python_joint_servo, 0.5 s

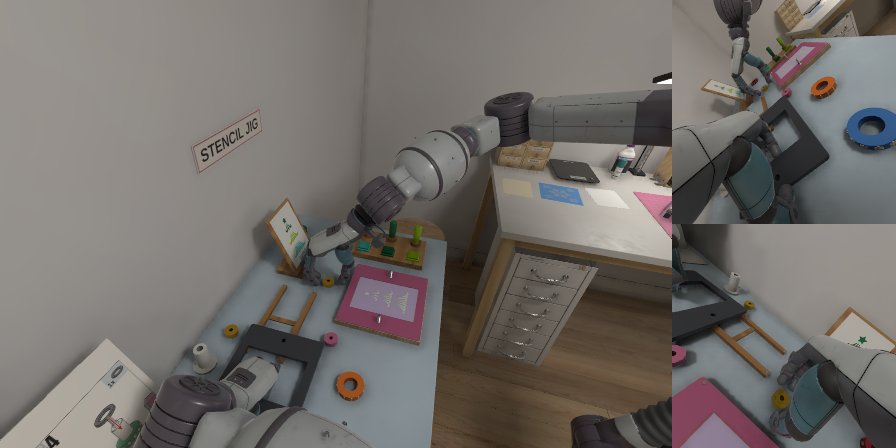R joints 92 47 -89 94 44 -55 59, 808 -214 25, -1 0 -100, 100 5 -1, 43, tips 22 26 153, 33 89 154, 9 90 154. L joints 82 21 -54 47 91 -76 -89, 882 126 1, 14 -4 -99, 15 99 -2, 28, tips 24 -24 135, 25 -90 136, 8 -55 93. Torso joints 486. Base. Camera 693 403 625, 13 -81 -57, -99 -16 1
right.servo_j([1.602, 0.826, -1.545, 1.647, 0.764, -0.957, 1.025])
right.gripper.move(0.043)
right.move_thumb(0.022, 0.026, 0.153)
right.move_index(0.033, 0.089, 0.154)
right.move_middle(0.009, 0.090, 0.154)
left.servo_j([1.432, 0.367, -0.935, 0.828, 1.590, -1.319, -1.557])
left.gripper.move(0.028)
left.move_thumb(0.024, -0.024, 0.135)
left.move_index(0.025, -0.090, 0.136)
left.move_middle(0.008, -0.055, 0.093)
torso.move(0.486)
base.move(0.000, 0.000, 0.000)

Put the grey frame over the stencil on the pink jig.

right.servo_j([1.599, 0.824, -1.544, 1.642, 0.760, -0.954, 1.026])
right.gripper.move(0.029)
right.move_thumb(0.022, 0.033, 0.153)
right.move_index(0.033, 0.081, 0.154)
right.move_middle(0.009, 0.082, 0.154)
left.servo_j([1.431, 0.366, -0.934, 0.823, 1.590, -1.318, -1.563])
left.gripper.move(0.010)
left.move_thumb(0.026, -0.048, 0.127)
left.move_index(0.029, -0.068, 0.126)
left.move_middle(0.008, -0.055, 0.086)
base.move(0.000, 0.000, 0.001)
